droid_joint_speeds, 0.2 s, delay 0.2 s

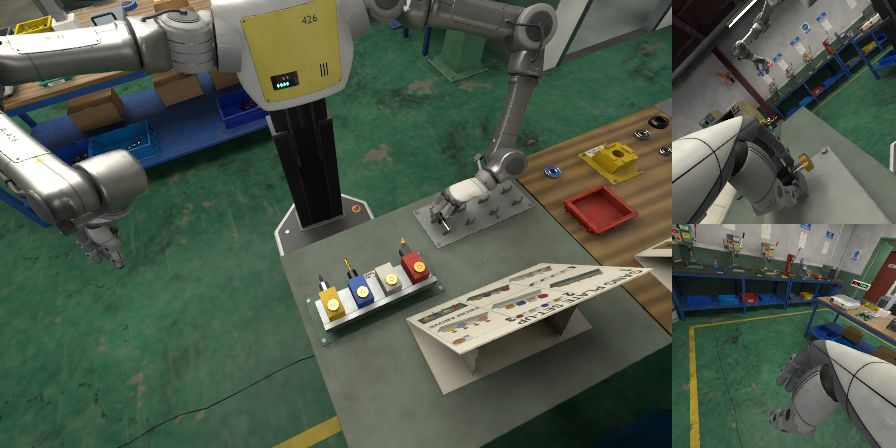R joints 92 93 -97 113 -101 105 -1, 454 -511 329, 31 -22 -92, -72 -70 -7, 33, tips 15 26 134, 26 75 135, 7 75 135, -11 43 71. L joints 35 74 -87 94 -4 40 38, 455 281 39, 9 -42 -90, -6 90 -43, 26, tips 14 -25 134, 26 -67 136, 7 -68 135, -11 -44 71. Torso joints 837. Base. Camera 904 -131 880, -54 11 -84, 33 94 -9

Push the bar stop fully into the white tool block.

[0.00, 0.00, 0.00, 0.01, 0.00, 0.00, 0.00, 0.68, 0.000, 0.000, 0.000, 0.000, 0.000, 0.000, 0.000, 0.000, 0.000, 0.000, 0.000, 0.000, 0.00, 0.00, 0.00, 0.01, 0.00, 0.00, 0.00, 0.95, 0.003, -0.019, -0.008, -0.001, 0.013, -0.009, -0.002, 0.017, -0.005, 0.000, 0.000, -0.013, 0.000, 0.000, 0.000, 0.00]
